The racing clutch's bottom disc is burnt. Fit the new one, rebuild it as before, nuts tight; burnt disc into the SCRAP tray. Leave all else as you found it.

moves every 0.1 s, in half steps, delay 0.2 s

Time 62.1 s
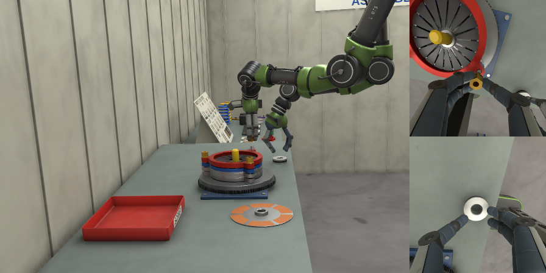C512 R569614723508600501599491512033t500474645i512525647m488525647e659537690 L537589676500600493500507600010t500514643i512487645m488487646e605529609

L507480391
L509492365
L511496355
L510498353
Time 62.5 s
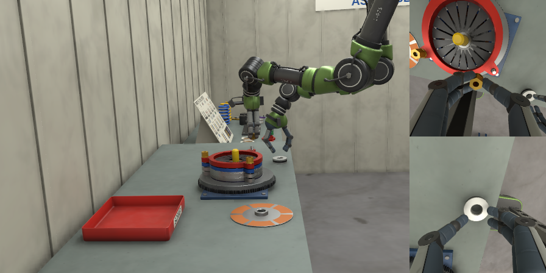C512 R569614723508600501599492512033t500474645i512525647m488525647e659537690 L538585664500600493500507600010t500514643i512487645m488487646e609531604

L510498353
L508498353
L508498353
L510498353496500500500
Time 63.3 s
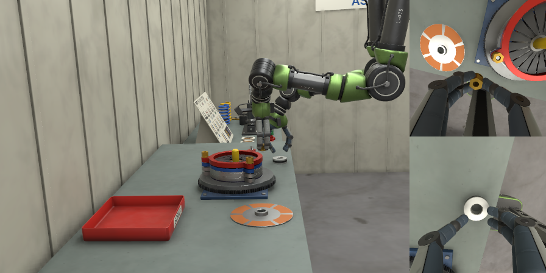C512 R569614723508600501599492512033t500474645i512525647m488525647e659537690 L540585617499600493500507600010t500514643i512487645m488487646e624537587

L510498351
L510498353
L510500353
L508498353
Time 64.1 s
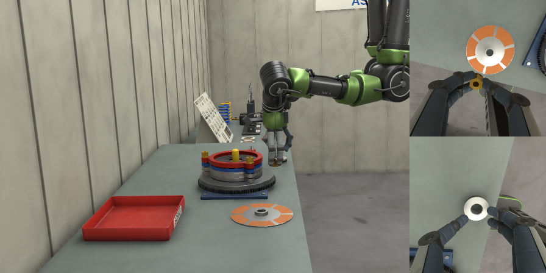C512 R569614723508600501599492512033t500474645i512525647m488525647e659537690 L543585570499600493500507600010t500514643i512487645m488487646e626537582

L507554391498500496500
L504578423499500492500
L502596454
L502604478
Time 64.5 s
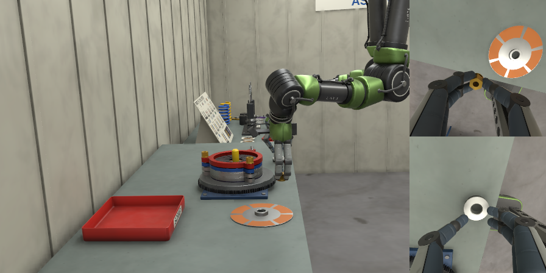C512 R569613723508600501599492512033t500474645i512525647m488525647e659537690 L544591550498600492500508600010t500514643i512487645m488487646e622536577

L503606492498500500500
L504604498
L504600500
L504584502
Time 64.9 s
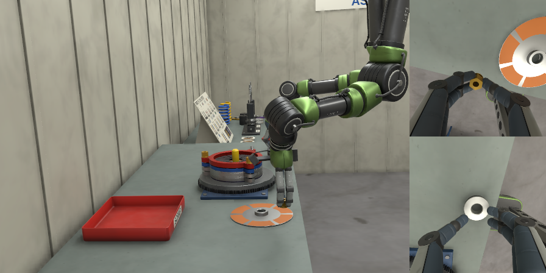C512 R569614723508600501599491512033t500474645i512525647m488525647e659537690 L544607546500600492500508600010t500514643i512487645m488487646e618535574

L502564500
L502546500
L502534500
L502520502
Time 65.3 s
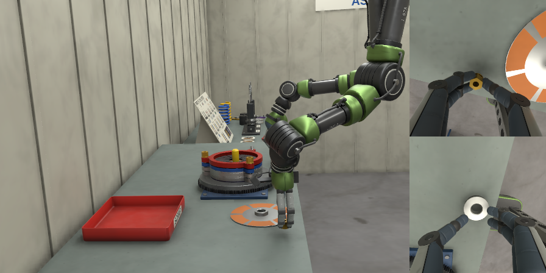C512 R569614723508600501599491512033t500474645i512525647m488525647e659537690 L544621545500600491500509600010t500514643i512487645m488487646e615534572

hold
hold
hold
hold
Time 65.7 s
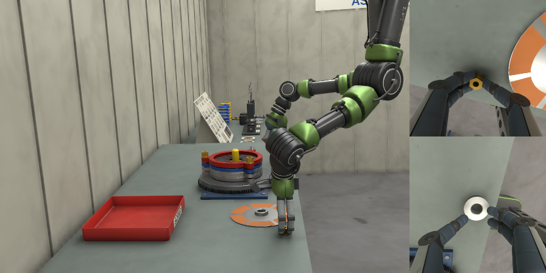C512 R569614723508600501599491512033t500474645i512525647m488525647e659537690 L544625546500600491500509600010t500514643i512487645m488487646e614534572

hold
hold
L502498502
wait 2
R502474500500494500500 L500498502t500484493i500513495m500514494
R502444500500486500500 Lt500499500i500501500m500501500
R502408500500476500500 Lt500501500i500499500m500499500
R500386494500466500500 L502496500t500502500i500498500m500498500
R492378475500460500500 L502482500t500503500i500497500m500497500
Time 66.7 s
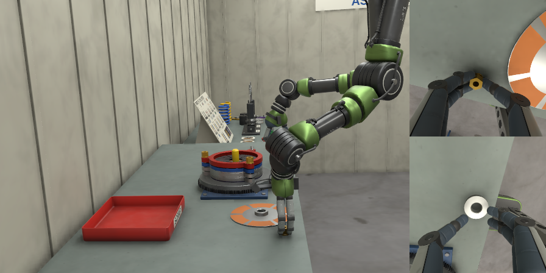C512 R569610723508600501599491515033t500474645i512525647m488525647e659537690 L544624546500600491500509600011t500514644i512486646m488486646e614534572

R482386449500458500500 L502464500t500508500i500492500m500491500
R467414418500458500500 L502444502t500510501i500489500m500490500
R458444395500458500500 L502432502
R452472379498458500500 L504430502t500503501i500496500m500497500
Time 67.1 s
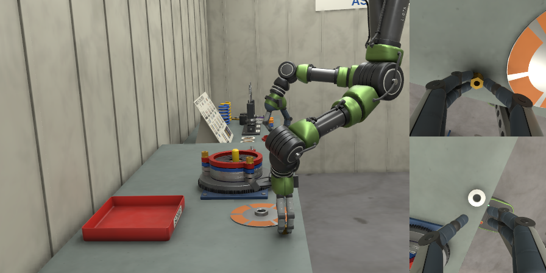C512 R568592719508600503594492534034t500474645i512525647m488525647e660537690 L544622546500600491500509600020t500519644i512482646m488482646e614534572

R450486372498458500500 L504438502
R447494368498458500500 L502456500
R447498368498458500500
R447500366498458500500
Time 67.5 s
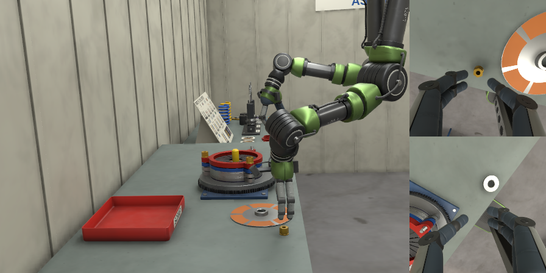C512 R560585702507600505583491555034t500474645i512525647m488525647e656538693 L544612546500600491500509600034t500526645i512475646m488475646e618535574

R447500366496458500500
R447500368496458500500
R447500368496458502500
R447498368498458502500
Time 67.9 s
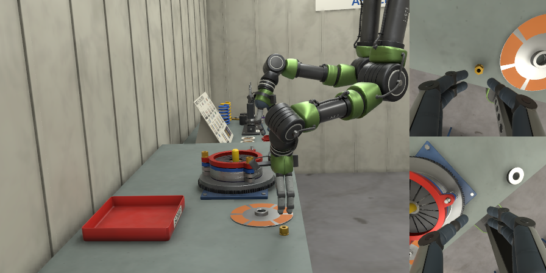C512 R551585680506600507568491573034t500474645i512525647m488525647e646538694 L544609546500600491500509600034t500526645i512475646m488475646e618535574

R447498368498458502500
R447498368498456500500
R447498368498458500500
R448502370498458500500
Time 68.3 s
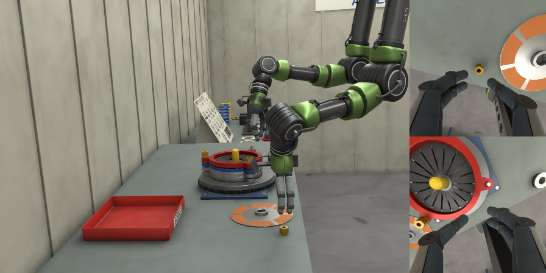C512 R542585659504600507549492587034t500474645i512525647m488525647e633536690 L544609546500600491500509600034t500526645i512475646m488475646e618535574

R450508376498458500500
R462528401498464500500
R475546432498470502500
R489550463
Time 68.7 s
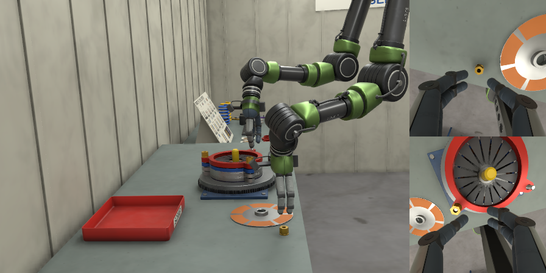C512 R534586638502600508527492596034t500474645i512525647m488525647e618531681 L544609546500600491500509600034t500526645i512475646m488475646e618535574

R497544484498490502500
R500534496
R502528502
R502518502
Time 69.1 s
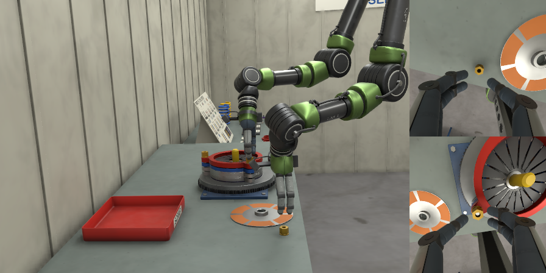C512 R530593629501600508515492599034t500474645i512525647m488525647e611527677 L544609546500600491500509600034t500526645i512475646m488475646e618535574

hold
hold
R502500502
hold
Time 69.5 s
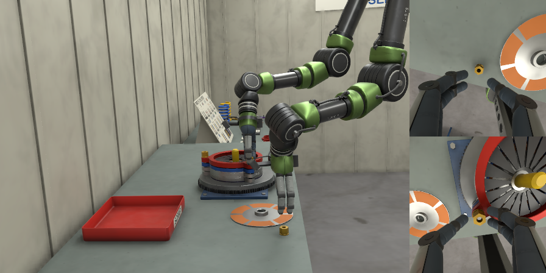C512 R530597629501600507514493599034t500474645i512525647m488525647e611527676 L544609546500600491500509600034t500526645i512475646m488475646e618535574

hold
hold
hold
R502498506
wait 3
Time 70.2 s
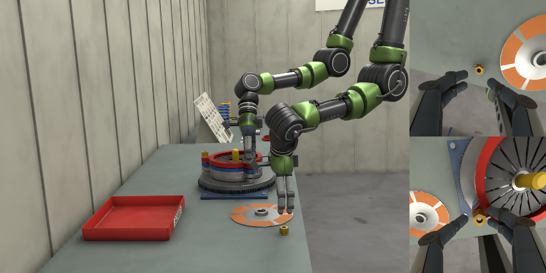C512 R530597629501600507514493599034t500474645i512525647m488525647e611527676 L544609546500600491500509600034t500526645i512475646m488475646e618535574

hold
R506498504
hold
R506498504
hold
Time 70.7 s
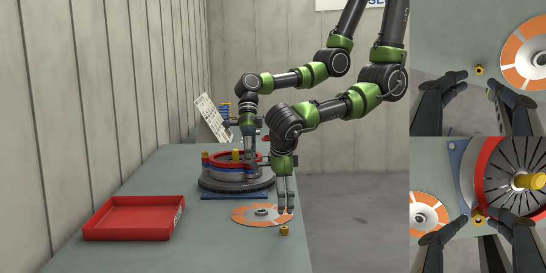C512 R530597629501600507514493599034t500474645i512525647m488525647e611527677 L544609546500600491500509600034t500526645i512475646m488475646e618535574

hold
hold
Rt500504500i500494500m500494500
hold
Rt500505500i500494500m500494500
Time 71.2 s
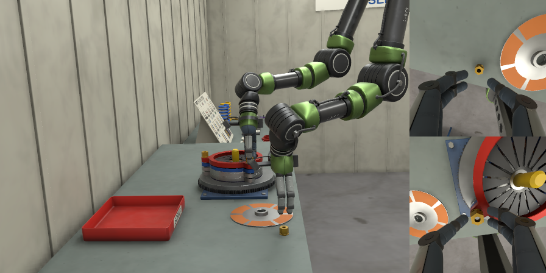C512 R530597629501600507514493599033t500474645i512525647m488525647e611527677 L544609546500600491500509600034t500526645i512475646m488475646e618535574

Rt500504500i500494500m500494500
Rt500504500i500494500m500494500
Rt500504501i500494500m500494500
Rt500505500i500494499m500494499
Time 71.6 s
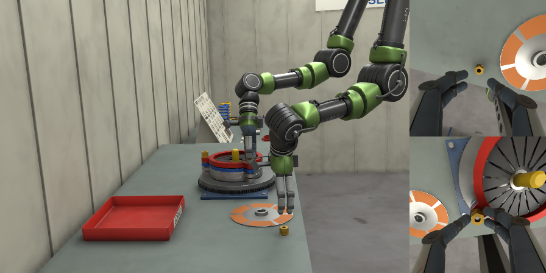C512 R530597629501600507514493599020t500480645i512517647m488517647e611527677 L544609546500600491500509600034t500526645i512475646m488475646e618535574

Rt500499500i500499500m500494500
Rt500502499i500498499m500499500
Rt500515494i500488495m500491496
Rt500528487i500478490m500482491
Rt500527486m500482491
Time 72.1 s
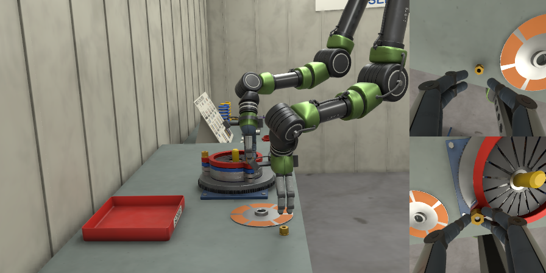C512 R530597629501600507514493599015t500481646i512515647m488512647e611527677 L544609546500600491500509600034t500526645i512475646m488475646e618535574

Rt500528485i500476489m500481490
Rt500529484i500475488m500479489
hold
Rt500532482i500473486m500477488
Rt500533480i500472485m500476487
hold
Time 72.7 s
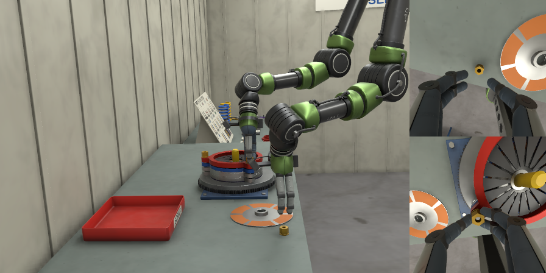C512 R530597629501600507514493599010t500485644i512513646m488510646e611527677 L544609546500600491500509600034t500526645i512475646m488475646e618535574

hold
R504498504500490500500
R504498504500480500500
R504498504498466500500
R504496506498452500500
R504496506500430500500
R504496506500414500500
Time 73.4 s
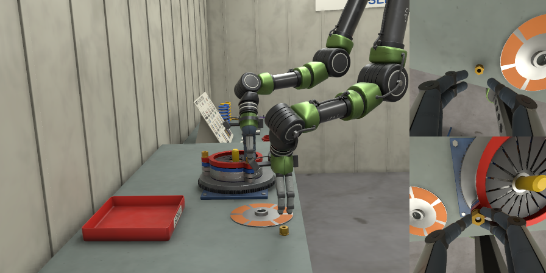C512 R530597629500600507506493600010t500485644i512513646m488509645e610527677 L544609546500600491500509600034t500526645i512475646m488475646e618535574

R504496506500430498500
R504496506498456498500
hold
hold
